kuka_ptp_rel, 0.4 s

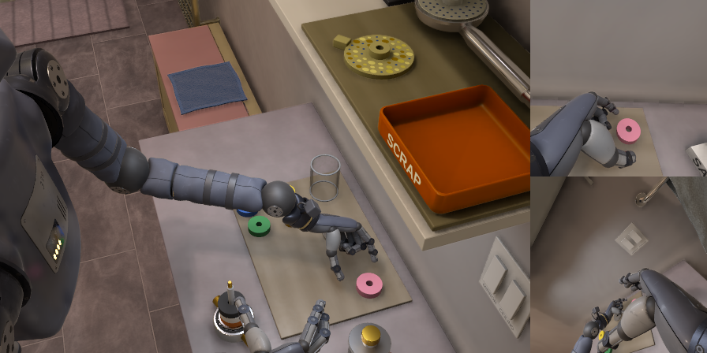R joints -9 28 -5 133 64 -43 60, 429 -85 348, 9 99 -14, 99 -11 -12, 96, tips 15 -12 123, 21 106 124, 4 106 125, -13 107 122, -28 104 102. L joints 14 20 -21 78 25 -32 55, 616 179 64, 29 -60 -74, -90 -44 1, 48, tips 15 -4 125, 15 -90 126, 6 -43 74, -10 -41 66, -21 -39 60. Torso joints 903. Camera 379 -590 1140, 5 70 -72, 100 -9 -2

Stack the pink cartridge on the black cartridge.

R: PTP_REL {A1 0.02, A2 0.09, A3 0.05, A4 -0.11, A5 0.21, A6 0.06, A7 -0.10}
L: PTP_REL {A1 1.78, A2 -2.21, A3 1.01, A4 -3.30, A5 -2.25, A6 0.65, A7 0.91}
